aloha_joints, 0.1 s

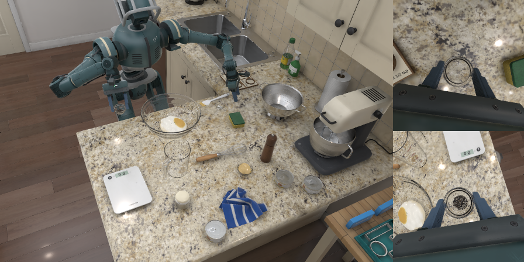R joints 78 66 -47 121 -106 107 58, 447 -325 226, 49 -12 -86, -24 -97 1, 57. L joints 71 61 -69 99 -116 89 75, 518 372 48, 26 19 -95, 63 -77 2, 57. Torso joints 400. Base. Camera 1566 -745 1240, -56 44 -70, 58 81 5
[1.245, 1.067, -1.208, 1.726, -2.021, 1.560, 1.300, 0.52, 1.367, 1.147, -0.813, 2.114, -1.855, 1.872, 1.020, 0.52, 0.400, 0.000, 0.000, 0.000]

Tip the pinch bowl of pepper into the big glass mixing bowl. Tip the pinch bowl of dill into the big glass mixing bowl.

[1.219, 1.094, -1.232, 1.761, -2.118, 1.517, 1.314, 0.43, 1.368, 1.146, -0.813, 2.114, -1.855, 1.872, 1.020, 0.43, 0.400, 0.000, 0.000, 0.000]
